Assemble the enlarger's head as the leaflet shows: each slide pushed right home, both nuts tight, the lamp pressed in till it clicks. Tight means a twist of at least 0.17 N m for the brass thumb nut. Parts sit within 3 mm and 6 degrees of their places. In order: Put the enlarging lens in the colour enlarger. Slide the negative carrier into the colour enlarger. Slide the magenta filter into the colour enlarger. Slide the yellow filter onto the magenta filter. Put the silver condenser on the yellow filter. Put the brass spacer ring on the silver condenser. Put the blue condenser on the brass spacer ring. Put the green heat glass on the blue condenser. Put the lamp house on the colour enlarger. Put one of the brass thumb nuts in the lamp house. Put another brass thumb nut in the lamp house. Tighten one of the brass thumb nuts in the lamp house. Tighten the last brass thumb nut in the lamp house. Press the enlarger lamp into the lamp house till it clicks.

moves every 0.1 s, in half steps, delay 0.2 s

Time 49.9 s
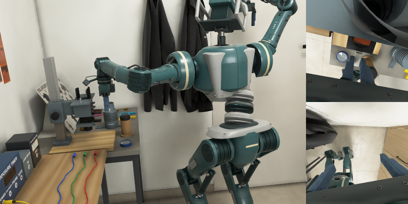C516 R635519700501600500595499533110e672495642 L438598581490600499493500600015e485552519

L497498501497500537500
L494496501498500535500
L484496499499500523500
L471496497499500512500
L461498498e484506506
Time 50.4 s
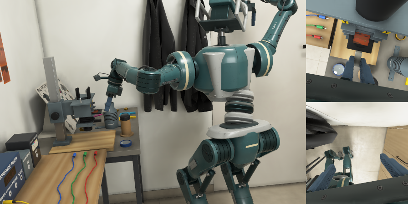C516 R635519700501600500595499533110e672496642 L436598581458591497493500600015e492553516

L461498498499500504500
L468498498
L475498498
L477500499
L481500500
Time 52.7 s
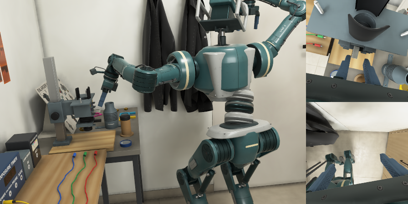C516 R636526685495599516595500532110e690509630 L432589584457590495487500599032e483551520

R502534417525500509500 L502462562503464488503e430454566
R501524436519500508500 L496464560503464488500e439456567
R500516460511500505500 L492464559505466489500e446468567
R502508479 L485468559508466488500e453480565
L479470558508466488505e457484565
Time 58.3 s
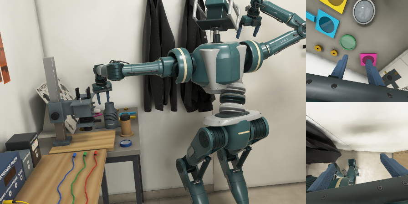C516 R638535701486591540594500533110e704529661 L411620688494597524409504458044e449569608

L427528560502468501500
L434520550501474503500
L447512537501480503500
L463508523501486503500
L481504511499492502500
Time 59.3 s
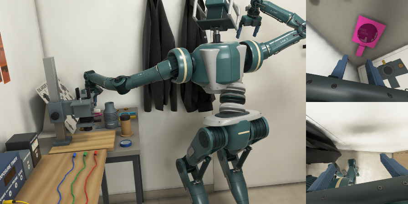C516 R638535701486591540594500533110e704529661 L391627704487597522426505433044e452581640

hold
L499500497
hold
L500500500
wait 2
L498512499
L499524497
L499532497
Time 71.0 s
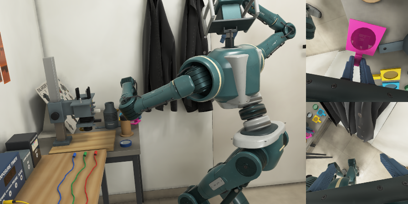C516 R598535656468591527565500576110e676529654 L469629635515597521410504544015e469588550

L500512500
L500524500
L500528500
L500526500
L500522500
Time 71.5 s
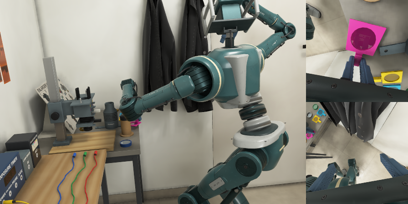C516 R598535656468591527565500576110e676529654 L469634635515597521410504544015e470590549

L500516500
hold
hold
hold
L500500500500500500529
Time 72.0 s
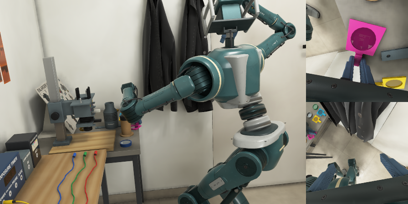C516 R598535656468591527565500576110e676529654 L469637635515597521410504544015e470591549

hold
hold
hold
hold
hold
hold
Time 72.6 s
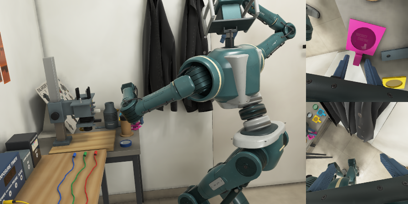C516 R598535656468591527565500576110e676529654 L469637635515597521410504544044e470591549

hold
L500486500
L500472500
L501464503493500503500
L502466501487500508500
L503478502480502513500
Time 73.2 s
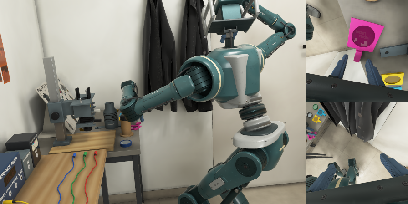C516 R598535655468591527565500576110e676529654 L469631635513597518410504544044e470589551

L502492501473502516500
L500498500471500519500
L500500500471500519500
L500498500470500516500
L500498500470500516500
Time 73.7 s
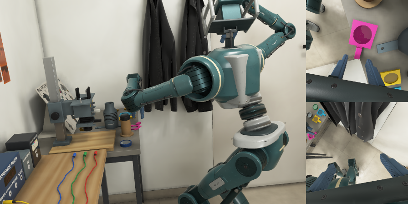C516 R598535656468591528565500576110e676528654 L469629635498600493410501544044e472582563

L500498500470502516500e521466552
L500496500470502516500e522458553
L498494499470500516500
L498494499471500515500e534472554
L500496500477500513500
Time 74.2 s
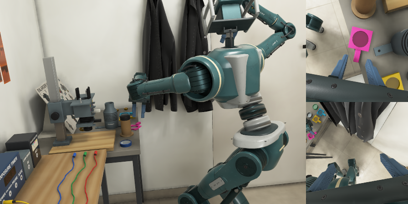C516 R598535656468591528565500576110e676528654 L469628635484593467410500544044e478574578

L500496500485500509500e523486530
L500498500492500504500
hold
hold
L500514500498500499500e504496505
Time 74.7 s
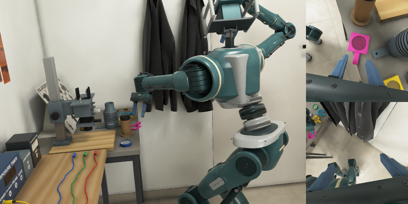C516 R598535656468591527565500576110e676528654 L469627635478587455410500544044e484570585

L499526502497498501500e511498509
L499530502e511506509
L500532500
L500530500
L500524500
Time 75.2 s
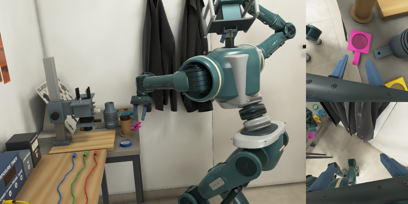C516 R598535656468591527565500576110e676528654 L469634635478586454410500543044e486571587

hold
hold
L499500502500500500464
hold
hold
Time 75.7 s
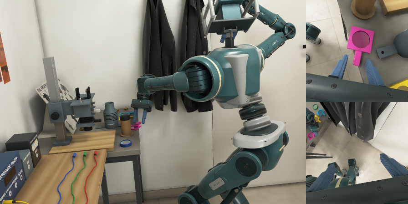C516 R598535656468591527565500576110e676529654 L469636636478586454410500543036e487573588

hold
hold
hold
hold
hold
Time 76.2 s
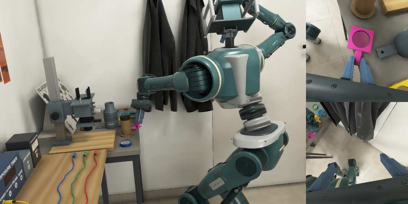C516 R598535656468591527565500576110e676529654 L469636636478586454410500543015e487573588

L500484500
L503464499
L515438495503508499500e473452482
L528420487503516499500e467420478
L532408478501522498500e471400471
L530406469499528497500e477394466
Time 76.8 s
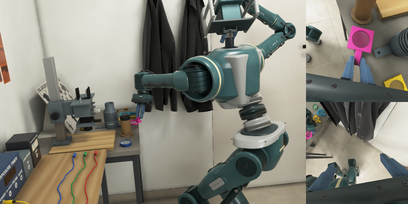C516 R598535656468591527565500576110e676529654 L472624634475587457413499549015e482562584

L523408458499530497500e482388455
L514412447499532497500e487388443
L500420435499534497500e482408426
L486432426499536497500
L473446417498536499500
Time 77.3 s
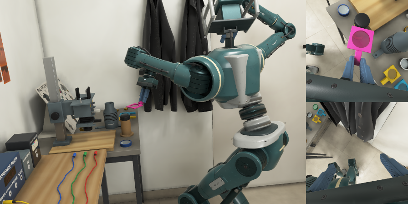C516 R598535656468591527565500576110e676529654 L477599622465588467431499573015e476533570

L464456414500536500500
L455468413500536500500
L449478411497536501500
L444490410497534501500e487506374
L442496414499534502500
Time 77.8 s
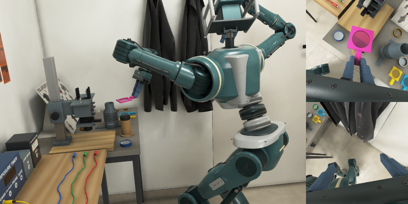C516 R598535656468591527565500576110e676529654 L465588596455588483464500593015e468528538

L440502417499534504500
L444508422499532504500
L458506441498524503500
L472504462498516503500
L487502484499508502500
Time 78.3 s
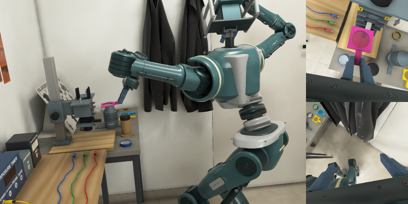C516 R598535655468591527565500576110e676529654 L451589577450586495489500599015e469537505

hold
L500500500
hold
L499500502
L494502513
L491504525
L488506533
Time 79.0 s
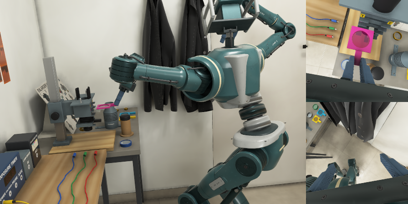C516 R598535656468591527565500576110e676528654 L449590575449586496493500600015e470538503

L485506533501500498500
L482504519
L484504506
L486506500
L488508499
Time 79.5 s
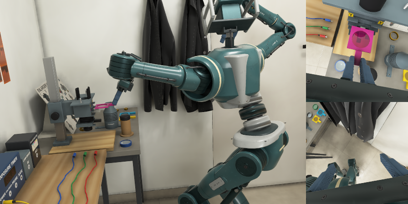C516 R598535656468591527565500576110e676528654 L445591582450587496493500600015e468537509

L488506499
L487504498
L482502498
L478500497
L471498497
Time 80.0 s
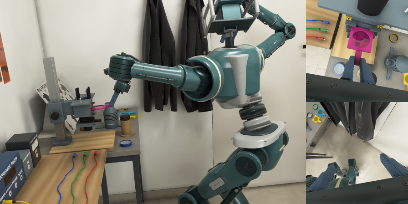C516 R598535656468591527565500576110e676528654 L442592582450586496493500600015e468538509

L463498497
L461498498
L461500498
L465500498
L471498500
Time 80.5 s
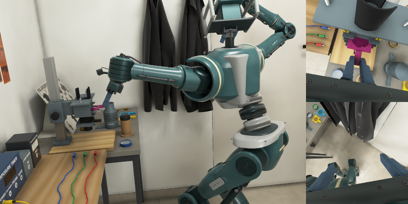C516 R598535656468591527565500576110e676529654 L431592581450587496493500600015e468539509

L477498499
L481500500
hold
hold
hold
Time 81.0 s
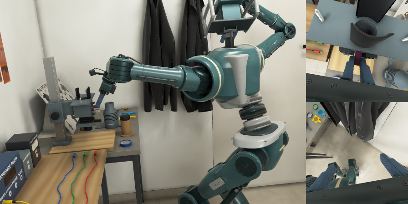C516 R598535656468591527565500576110e676528654 L426592580451587496493500600015e467540509

L493500500501500503517
hold
hold
hold
hold
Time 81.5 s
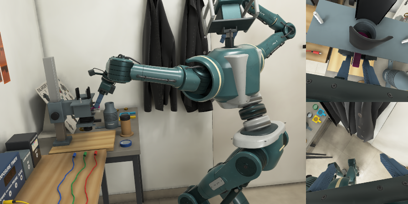C516 R598535656468591527565500576110e676528654 L425592580450586497493500600032e467540509

hold
L512488501
L524476504
L537470510
L546474521499502497506
L547496548499504497500
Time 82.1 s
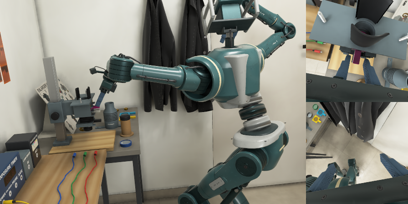C516 R598535656468591527565500576110e676528654 L429589581449586497493500600032e468538509

L547522574499506497506e490480570
L541538587500506500500
L534542590500506500503
L531546590501506498500
L530548589501506498500
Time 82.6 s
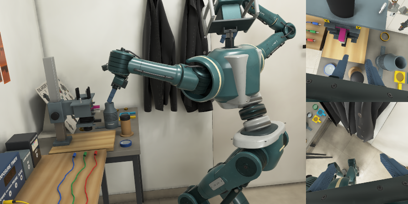C516 R598535656468591528565500576110e676528654 L442593601450587499498500600045e465535528

L530550589500506500500
L528548588502506501500
L527548590502506501500
L525548589500506500500
L525548589500508500500
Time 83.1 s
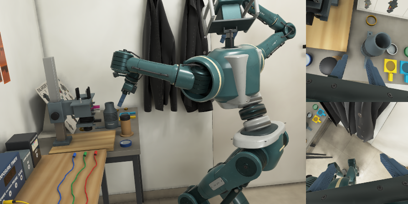C516 R598535656468591528565500576110e676528654 L449605623451587501503500600045e467540553

L524548590502508501500
L524546590502506501500
L525546589502506501500
L521542584502508501500
L518536574502508501500
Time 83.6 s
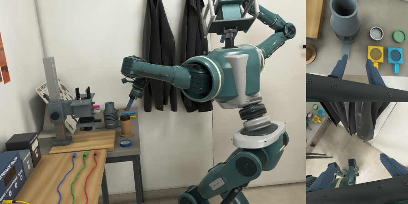C516 R598535656468591528565500576110e676528654 L457620651450587504509500600045e476551577

L513526557
L509518537502504501500
L502508518
hold
L497500501500500500500
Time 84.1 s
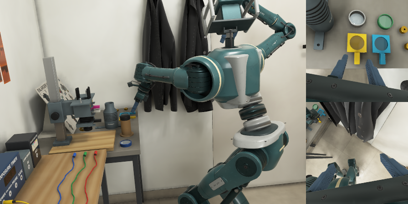C516 R598535656468591527565500576110e676529654 L461627664450587507513500599045e486559589

hold
hold
L498512499500498500500
L497524501500496500500
L497530501
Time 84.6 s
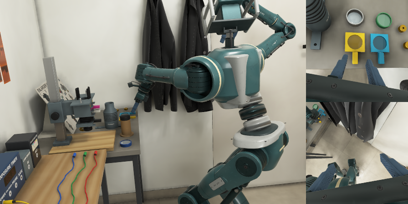C516 R598535656468591527565500576110e676529654 L460627665450587507513500599045e486560589

L498530499499498502500
L500528500
L502522501
L500512500
hold
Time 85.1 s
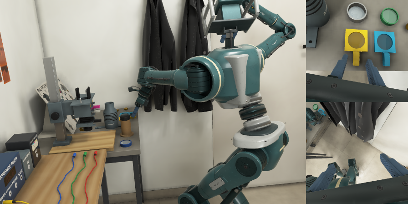C516 R598535656468591527565500576110e676529654 L460635665450586505511501599045e488564591

hold
L500500500500500500462
hold
hold
hold
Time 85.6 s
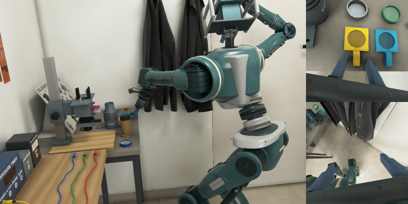C516 R598535656468591527565500576110e676529654 L460636665450586505511500599035e488565591

hold
hold
hold
hold
L500484500
L502468497502500501500
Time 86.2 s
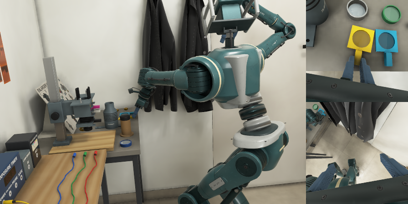C516 R598535656468591527565500576110e676529654 L460636665450586505511500599015e488565591

L509456489502498504500
L517450482501496506500
L524438468499494509500
L529428452499492512500
L530424441499490512500e480430468
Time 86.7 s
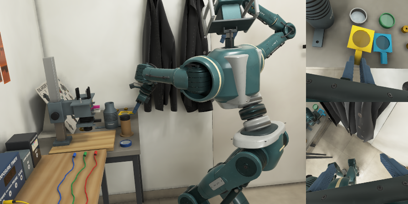C516 R598535656468591527565500576110e676529654 L463625661447584505509500600015e484555587

L525426433499490512500
L518428426499492509500
L512432420498492506500
L506436415499492504500
L501442412498492503500
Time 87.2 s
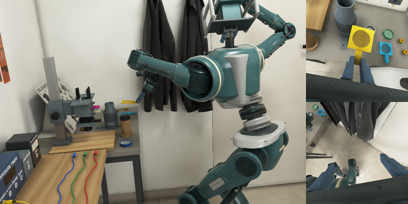C516 R598535656468591527565500576110e676529654 L470603641438578501501499600015e478537574

L493448409497494501500
L485454406498494499500
L480460403499494497500
L476466402499496494500
L469472403498496492500
